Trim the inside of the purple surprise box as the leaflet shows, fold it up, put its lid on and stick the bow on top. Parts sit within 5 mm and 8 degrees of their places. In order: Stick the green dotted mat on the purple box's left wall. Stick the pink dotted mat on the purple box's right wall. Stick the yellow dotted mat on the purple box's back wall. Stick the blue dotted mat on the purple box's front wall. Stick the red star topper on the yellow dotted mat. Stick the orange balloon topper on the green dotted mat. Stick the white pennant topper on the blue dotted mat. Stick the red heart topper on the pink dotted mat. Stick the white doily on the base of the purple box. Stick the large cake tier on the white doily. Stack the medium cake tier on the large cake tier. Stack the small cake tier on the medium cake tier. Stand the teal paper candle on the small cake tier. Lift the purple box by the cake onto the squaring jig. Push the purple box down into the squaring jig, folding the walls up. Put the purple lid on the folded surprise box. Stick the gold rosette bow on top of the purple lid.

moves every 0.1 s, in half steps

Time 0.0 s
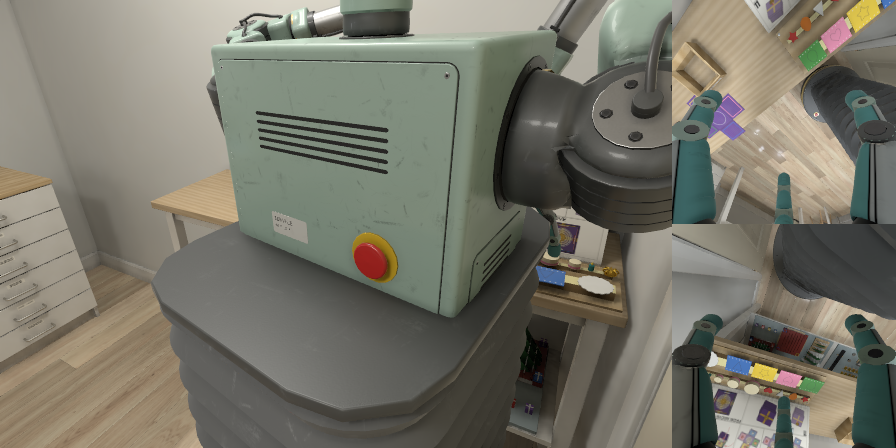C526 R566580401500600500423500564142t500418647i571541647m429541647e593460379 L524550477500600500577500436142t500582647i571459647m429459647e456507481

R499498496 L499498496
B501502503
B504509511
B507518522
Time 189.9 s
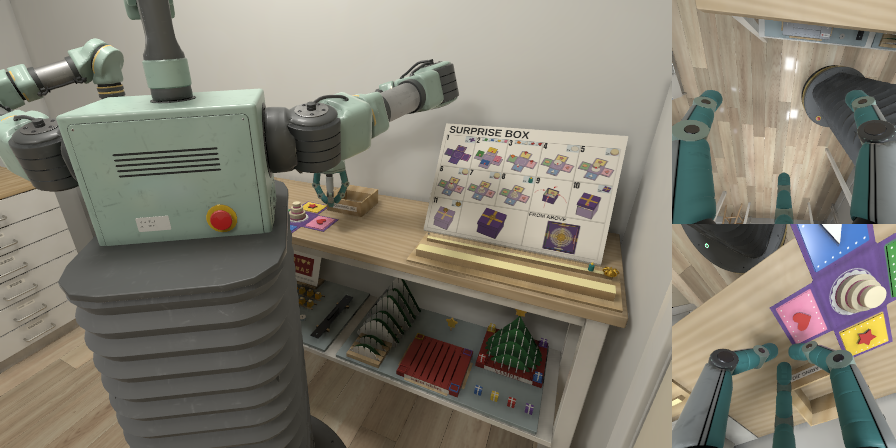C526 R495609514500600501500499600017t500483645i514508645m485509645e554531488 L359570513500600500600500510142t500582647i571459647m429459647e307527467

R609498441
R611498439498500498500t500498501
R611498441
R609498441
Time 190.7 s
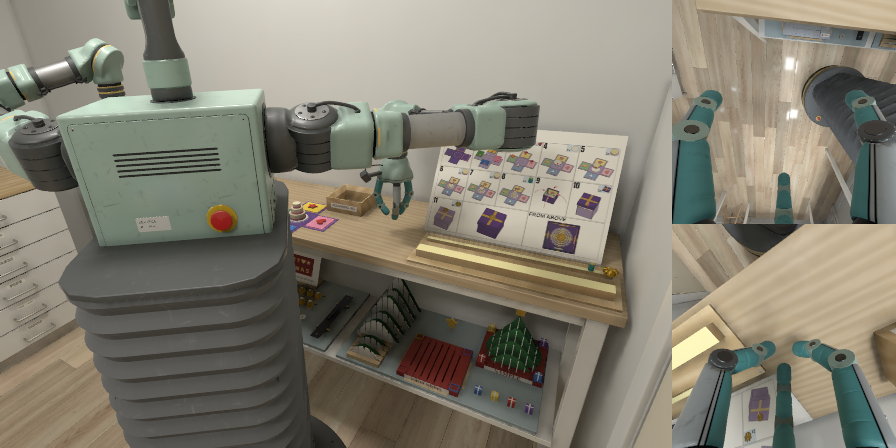C526 R536610491500600500500500600023t500480647i517510647m483510647e579544439 L359570513500600500600500510142t500582647i571459647m429459647e308527467

R609496441
R609496441e499542385
R609498441e492540394
R609498441e486540407
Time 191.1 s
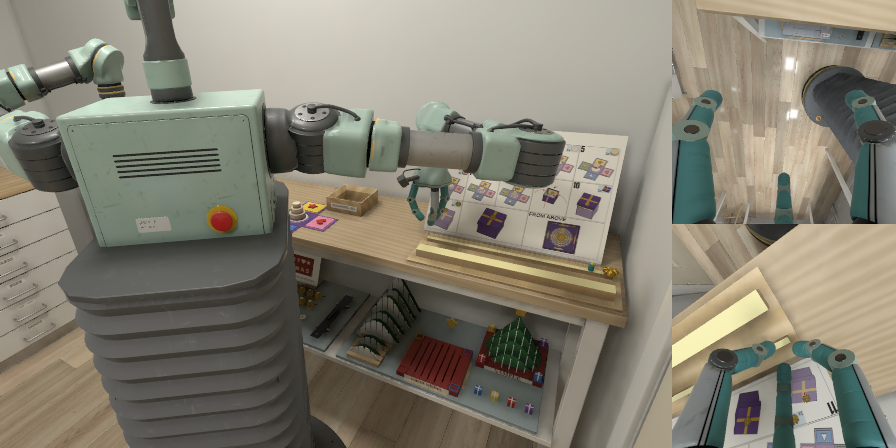C526 R557609480500600500500500600023t500480647i517510647m483510647e579552416 L359570512500600500600500510142t500582647i571459647m429459647e308527467

R609498441
R609496441
R607498440e482524438
R607496440e481528450
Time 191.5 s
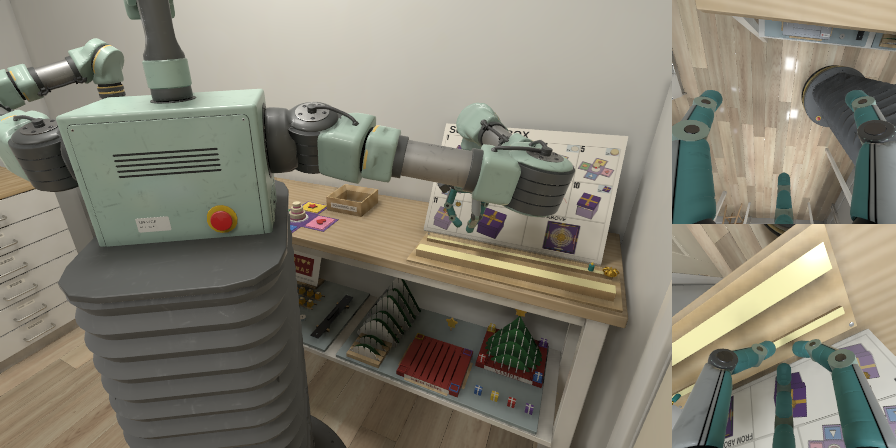C526 R578609469500600500500500600023t500480647i517510647m483510647e576557401 L359570513500600500600500510142t500582647i571459647m429459647e308527468

R609498441e483528460
R609496441e486520470
R609498441e489518481
R609496441e493516491
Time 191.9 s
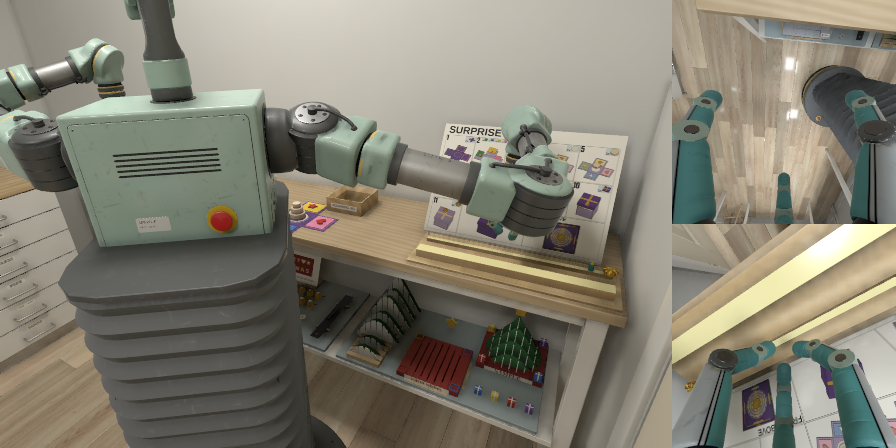C526 R598609458499600500500500600023t500480647i517510647m483510647e573562394 L359570513500600500600500510142t500582647i571459647m429459647e308527468

R609496441e499514504
R609498441e499514510
R607500442500502498500e505514524
R606504444e509512535
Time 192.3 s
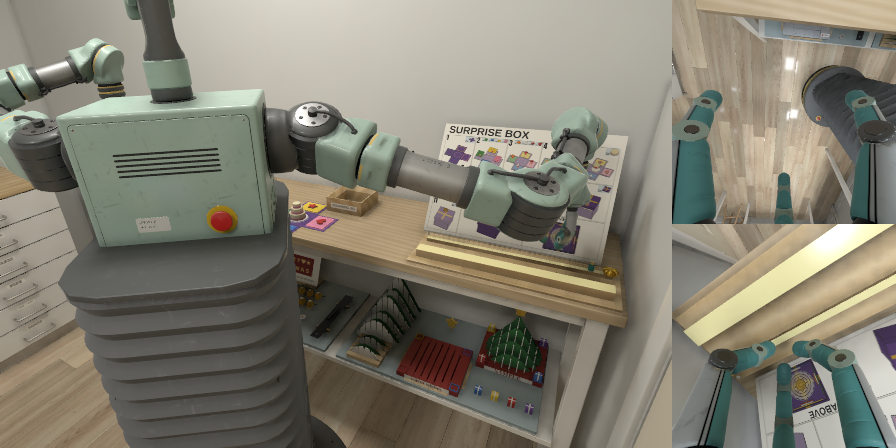C526 R619610447499600500500500600023t500480647i517510647m483510647e573565396 L359570513500600500600500510142t500582647i571459647m429459647e308527468

R596512449e510514543
R583518457
R558518468
R536512481
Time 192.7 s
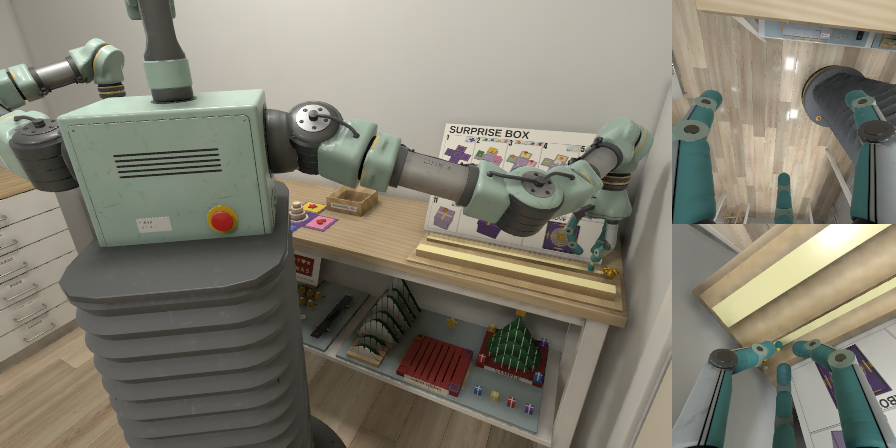C526 R633614440499600500500500600023t500480647i517510647m483510647e574566403 L359570513500600500600500510142t500582647i571459647m429459647e308527468

R517504490
hold
hold
hold
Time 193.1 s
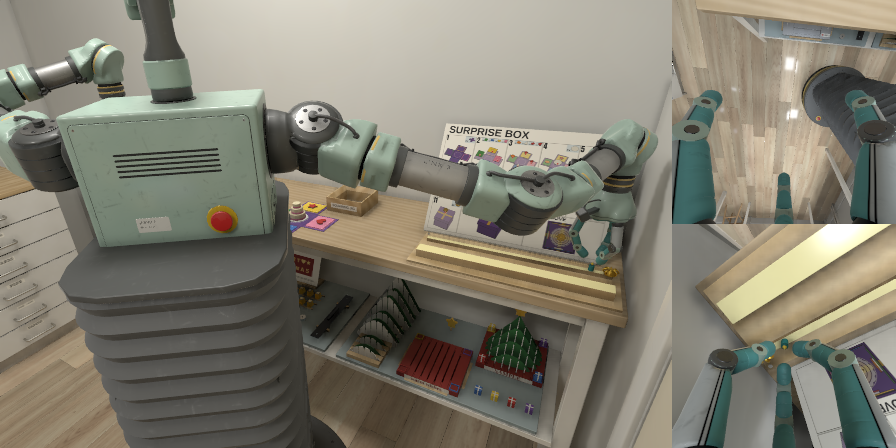C526 R635614439500600500500500600023t500480647i517510647m483510647e575567404 L359570513500600500600500510142t500582647i571459647m429459647e308527468

hold
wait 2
R496496499
hold
hold
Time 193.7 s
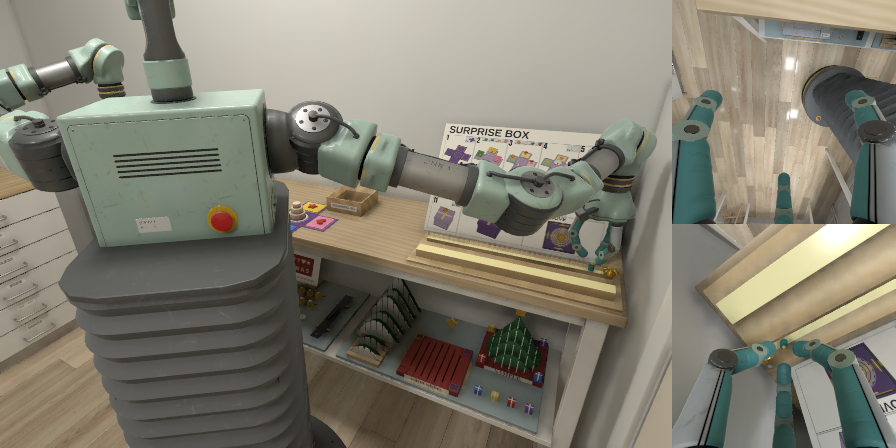C526 R634614439500600500500500600023t500480647i517510647m483510647e574567404 L359570513500600500600500510142t500582647i571459647m429459647e308527468

hold
R498500498
R498506498
R498514498
R498520498
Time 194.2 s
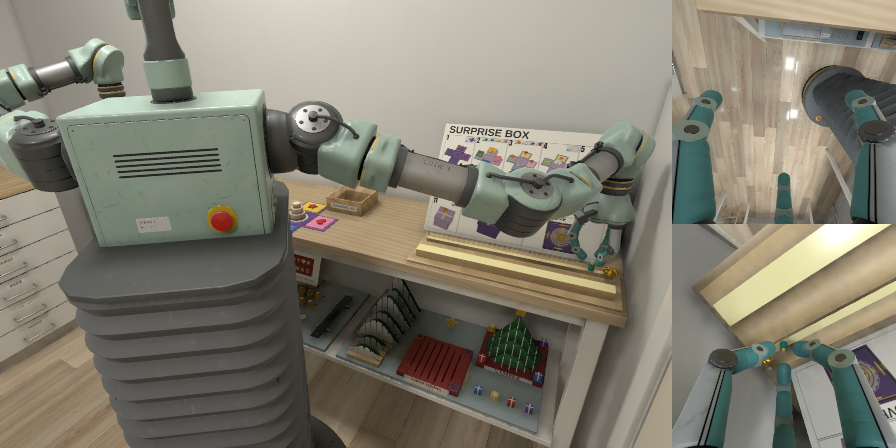C526 R634616439500600500500500600023t500480647i517510647m483510647e574567404 L359570513500600500600500510142t500582647i571459647m429459647e308527468

R498522498
R500520498
R500514498
R498510498
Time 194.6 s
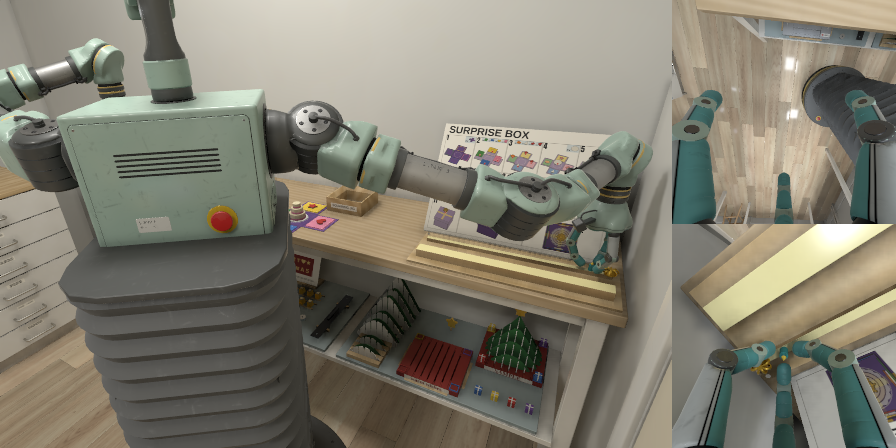C526 R635620439500600500500500600023t500480647i517510647m483510647e574569405 L359570513500600500600500510142t500582647i571459647m429459647e308527468

hold
hold
hold
Rt500505500i496498500m504498500
Rt500506500i495497500m505497500
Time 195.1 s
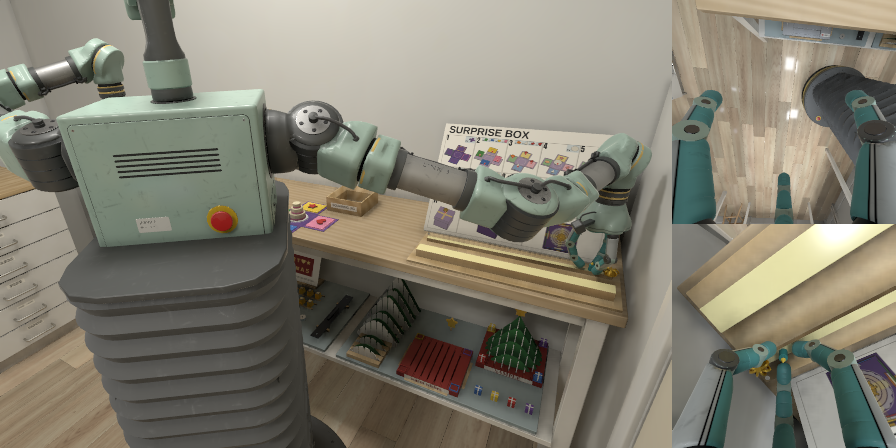C526 R634621439500600500500500600019t500483647i516509647m485509647e574570404 L359570513500600500600500510142t500582647i571459647m429459647e308527468

Rt500506500i495497500
Rt500506500i495497500m505497500
Rt500506500i495497500m505497500
Rt500504500i495497500m501499500
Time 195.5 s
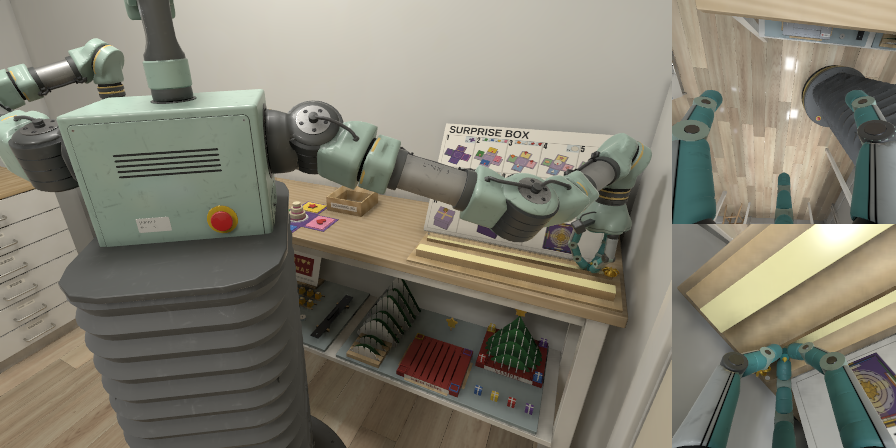C526 R634621439500600500500500600008t500489648i511506648m489506648e574570404 L359570513500600500600500510142t500582647i571459647m429459647e308527468

Rt500502498i497498498m503498498
Rt500504497i495497496m506497496
hold
hold
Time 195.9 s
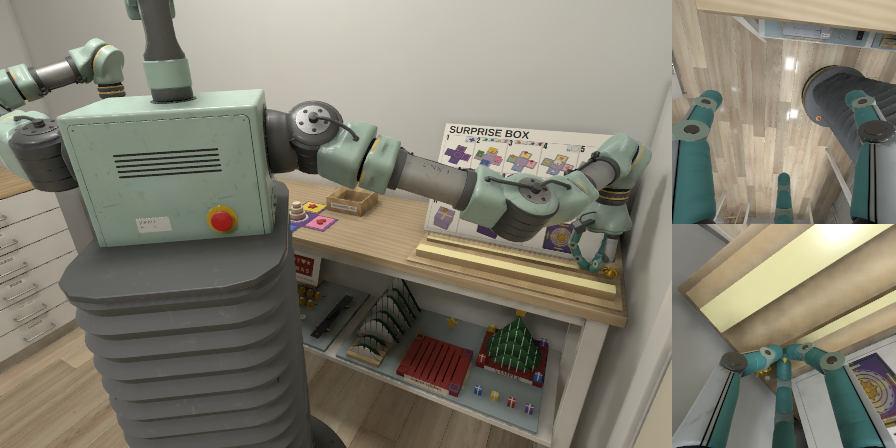C526 R634621439500600500500500600007t500489647i510506647m490506647e574570404 L359570513500600500600500510142t500582647i571459647m429459647e308527468

Rm505497498
hold
hold
R498486498
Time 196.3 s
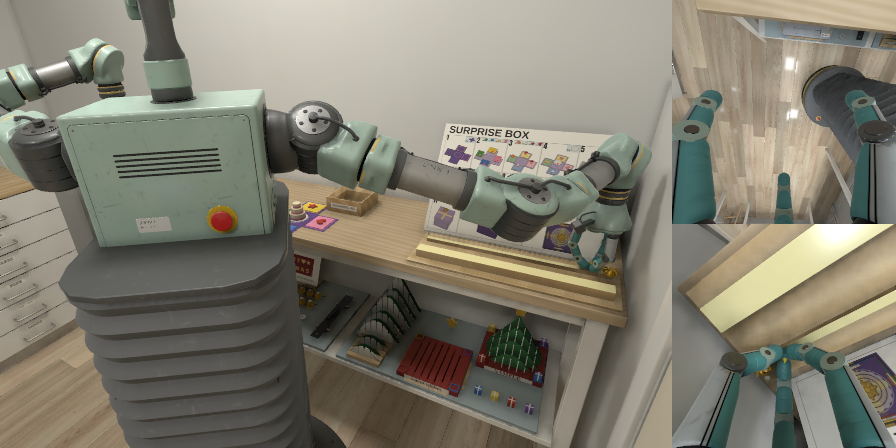C526 R634621439500600500500500600007t500489647i510506647m490506647e574570404 L359570513500600500600500510142t500582647i571459647m429459647e308527468

R492476501e500498500
R475466511
R452460522
R430452533
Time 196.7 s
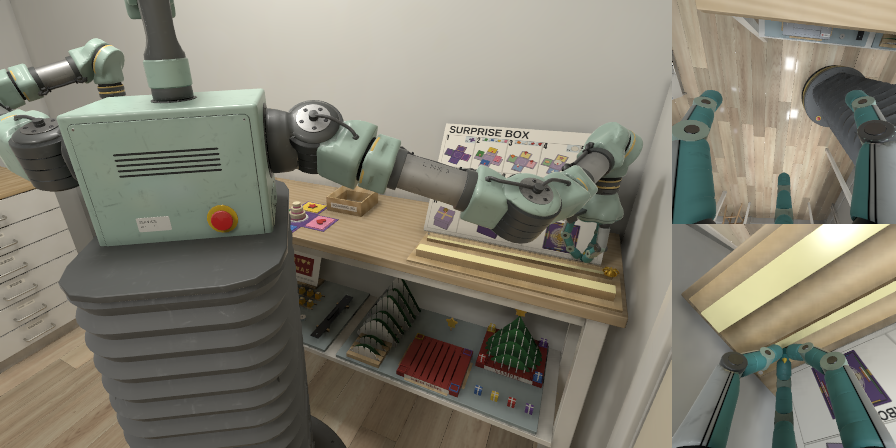C526 R629615442501600500500500600007t500489647i510506647m490506647e573569402 L359570513500600500600500510142t500582647i571459647m429459647e308527468

R411448542
R400452549e498470466
R392460552e499472474
R390472553e502474486
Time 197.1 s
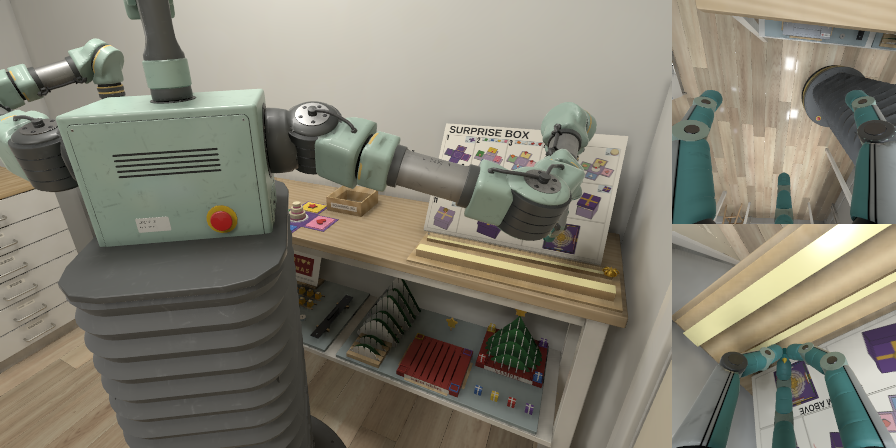C526 R611607452501600499500501600007t500489647i510506647m490506647e572564395 L359570513500600500600500510142t500582647i571459647m429459647e308527468

R388482555e505472495
R388492555e507476505
R386496557e510478515
R386496557e514478526
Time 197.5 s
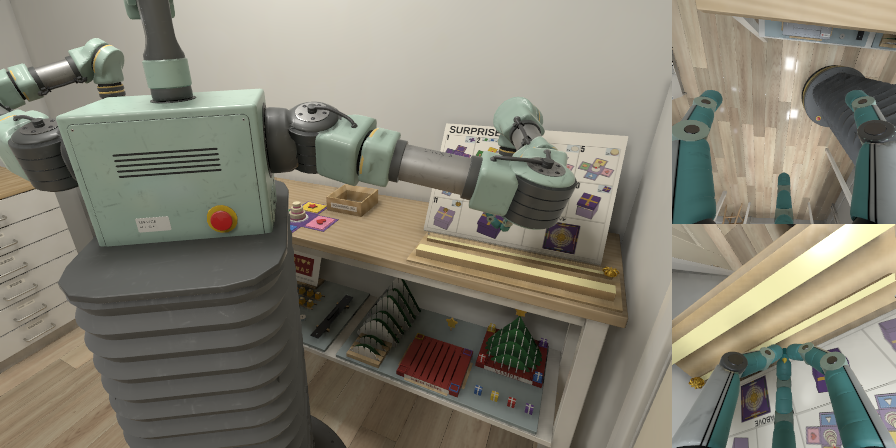C526 R590606463501600499500501600007t500489647i510506647m490506647e573559395 L359570513500600500600500510142t500582647i571459647m429459647e308527468

R386496557e517476536
R388496555e518474544
R388498555e518478560
R388498555
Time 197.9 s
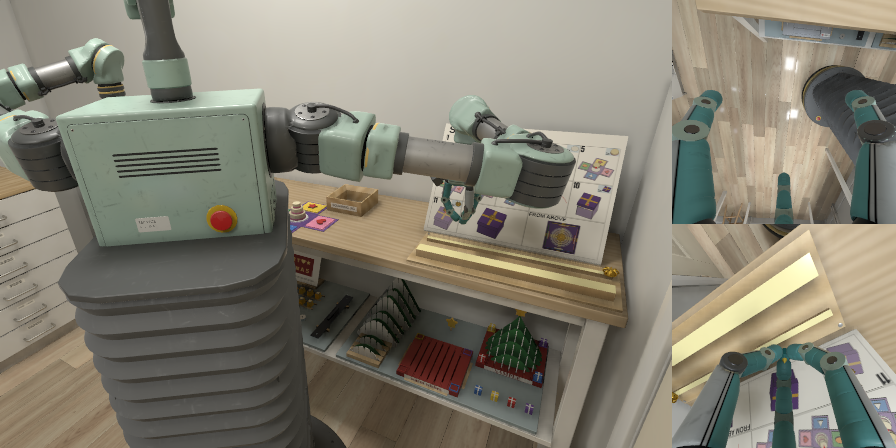C526 R572606472501600499500501600007t500489647i510506647m490506647e577554403 L359570513500600500600500510142t500582647i571459647m429459647e308527468

R388498557
R388498555
R388496555e511474603
R388496555
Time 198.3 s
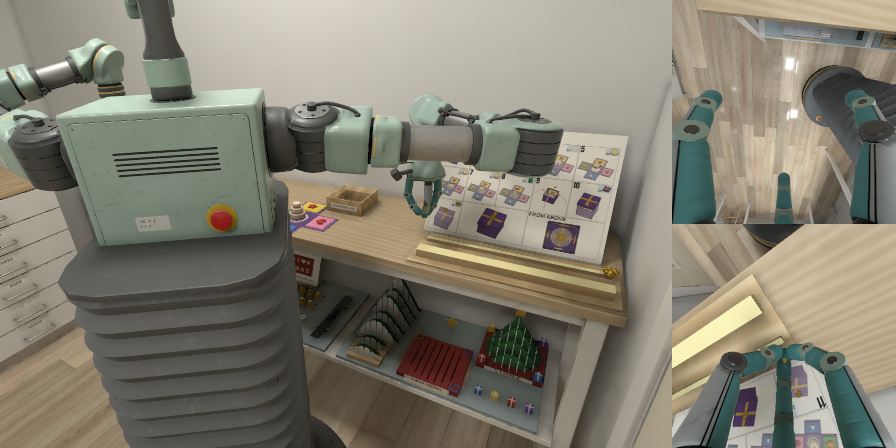C526 R548606485501600499501501600007t500489647i510506647m490506647e580548420 L359570513500600500600500510142t500582647i571459647m429459647e308527468

R388496555
R388496555
R388496555
R388496555
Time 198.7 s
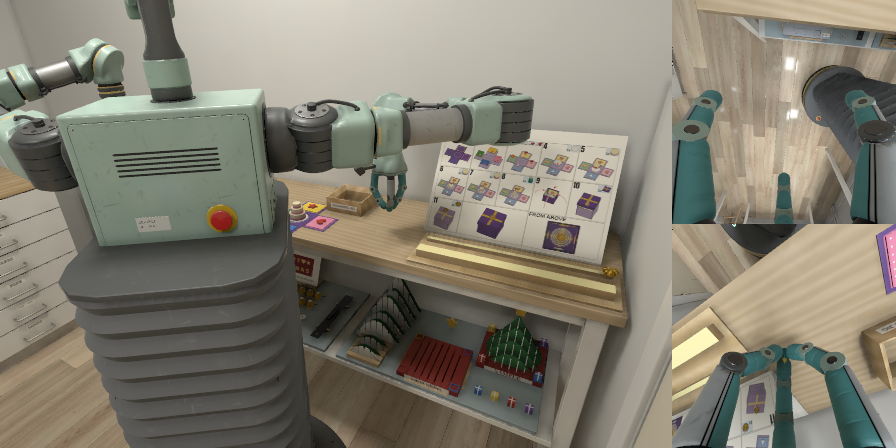C526 R528606496501600499501501600007t500489647i510506647m490506647e578542444 L359570513500600500600500510142t500582647i571459647m429459647e308527468

R388498553
R388498555
R390496555
R390496555e423472623
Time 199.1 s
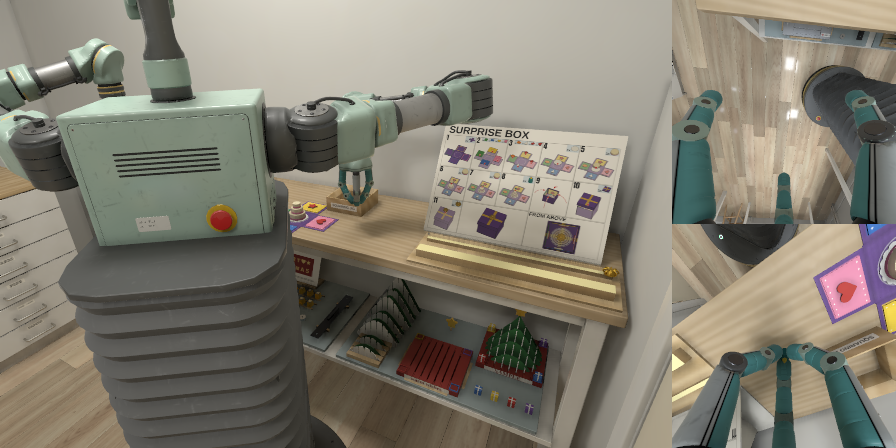C526 R507606507501600499501501600007t500489647i510506647m490506647e568536470 L359570513500600500600500510142t500582647i571459647m429459647e308527467

R388496555
R388496555
R388496555
R390498555
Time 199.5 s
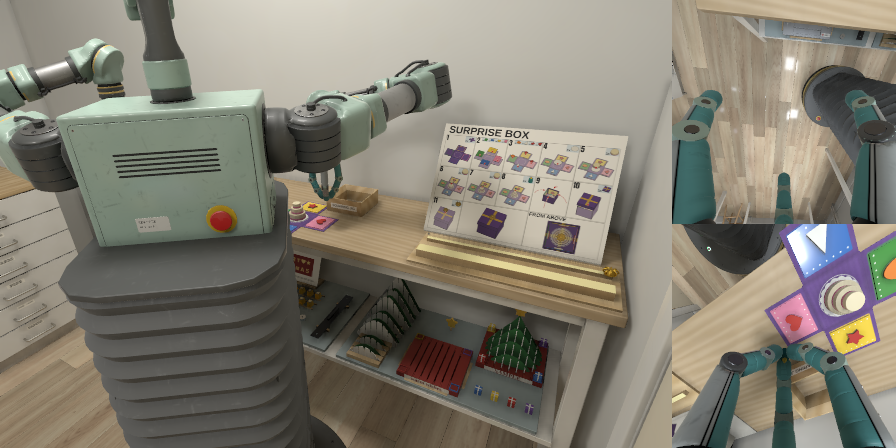C526 R486606518501600499501501600007t500489647i510506647m490506647e552532491 L359570513500600500600500510142t500582647i571459647m429459647e308527467

R392500552i496498499m506497497
R401502549
R417506541
R441510528
